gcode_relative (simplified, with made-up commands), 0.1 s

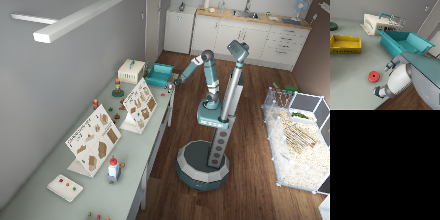R 493 -172 837, 31 24 -92, 60 -80 0, 36, tips 15 12 124, 15 81 125, 7 44 74. Base. Camera 143 1747 2074, 14 -79 -60, -97 -23 8

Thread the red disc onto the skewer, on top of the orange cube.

G91 G1 X8.2 Y0.6 Z-9.5 A0.0 B0.0 C0.0 S35.9
